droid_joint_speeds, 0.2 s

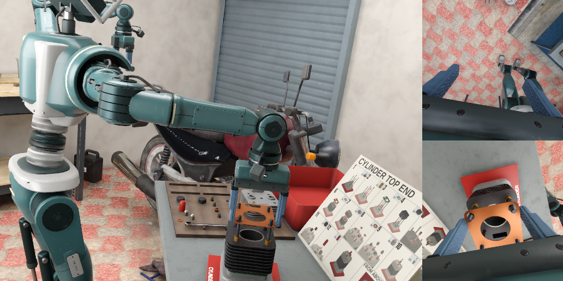R joints 82 109 -86 82 -86 86 -81, 232 -680 189, 1 1 -100, -81 59 -1, 89. L joints -9 120 26 112 123 -92 32, 356 348 372, 0 0 -100, 0 -100 0, 110. Torso joints 488. Base. Camera -396 -1345 592, 57 78 -26, 82 -56 12

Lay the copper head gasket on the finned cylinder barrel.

[-0.01, -0.02, -0.31, -0.15, 0.29, -0.33, -0.19, 0.29, 0.00, 0.00, 0.00, 0.00, 0.00, 0.00, 0.00, 0.00, 0.000, 0.000, 0.000, 0.00]
